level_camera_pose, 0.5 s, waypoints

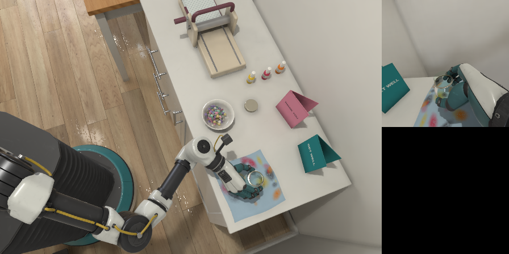R 244 889 108, 83 56 5, 21 -22 -95, 51, tips 17 14 124, 21 80 125, 4 80 125, -13 77 121, -28 74 109. Camera 1751, 3 95 31, 100 -3 0
R561722277583556505521478405051t500500500i500500500m500500500r500500500l500500500

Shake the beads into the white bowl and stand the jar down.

R561724277583556505521477405036t501535491i500481497m501488498r500496499
